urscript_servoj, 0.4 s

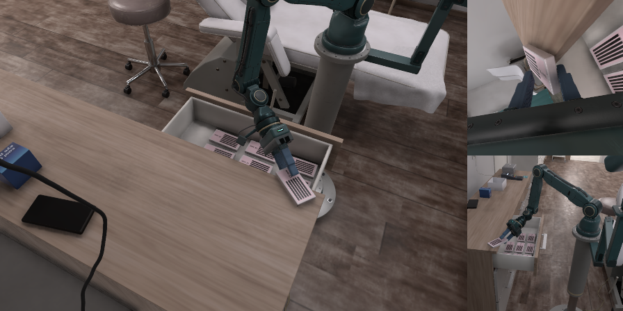R joints 29 65 111 -63 -6 6, 488 13 154, 55 71 -44, -26 -35 -90, 37. Camera 997 99 851, -56 -28 -78, -44 90 0
servoj([0.5093, 1.1413, 1.9431, -1.1076, -0.1060, 0.1125])
rq_move(169)

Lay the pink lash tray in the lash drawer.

servoj([0.5002, 1.0605, 1.9787, -1.1028, -0.0940, 0.1575])
rq_move(237)
